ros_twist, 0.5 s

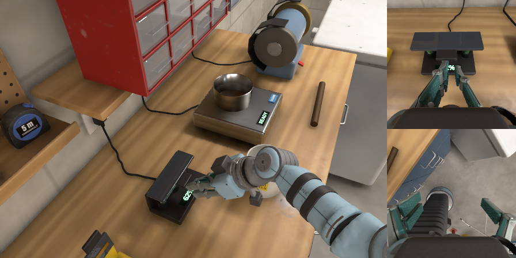R 553 -212 246, 0 0 -100, 0 -100 0, 120. L 398 598 58, 50 51 -70, 71 -71 -1, 13. Camera -6 710 653, 69 -19 -70, -31 -95 -5

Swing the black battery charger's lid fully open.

right_twist: {linear: {x: 0.000, y: 0.000, z: 0.000}, angular: {x: 0.00, y: 0.00, z: 0.00}}
right_gripper: {position: 0.120}
left_twist: {linear: {x: 0.017, y: 0.015, z: 0.097}, angular: {x: 0.00, y: 0.00, z: 0.00}}
left_gripper: {position: 0.013}
